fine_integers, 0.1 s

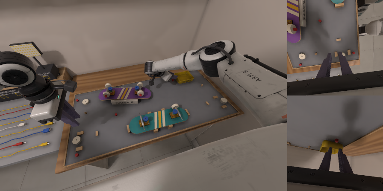R 622 -383 859, 22 -79 -58, 96 26 1, 22. L 400 200 946, 0 0 -100, -100 0 0, 26. Base. Camera 142 -21 1348, 59 -17 -79, -28 -96 0
62164,-38314,85901,13866,18100,-7127,2218,39967,20014,94561,-22213,22193,20,2595,0,0,0

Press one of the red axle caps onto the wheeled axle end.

62164,-38315,85703,13867,18121,-7120,2218,39972,20025,94519,-22216,22190,17,2594,-18,1,0
